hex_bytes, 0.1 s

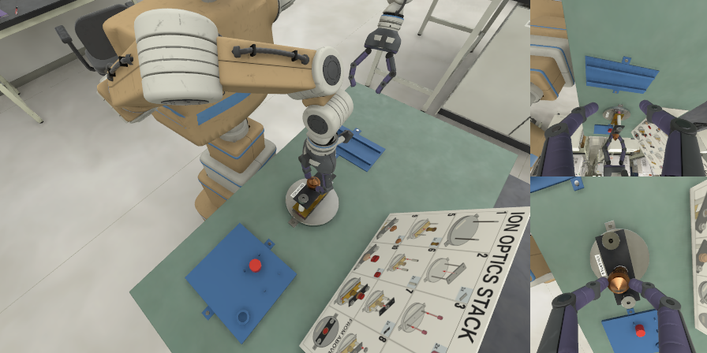R 97 537 315, 2 100 1, 50 0 -86, 28, tips 0 -23 146, 0 22 146. L 284 492 625, -23 86 -45, 89 0 -45, 60, tips 0 39 146, 0 -38 146. Base. Camera 663, -4 85 53, 100 5 0

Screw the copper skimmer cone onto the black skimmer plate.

8228068228057FC7A4E3A800800800800800800800800800800800800859800800800800800800800800800
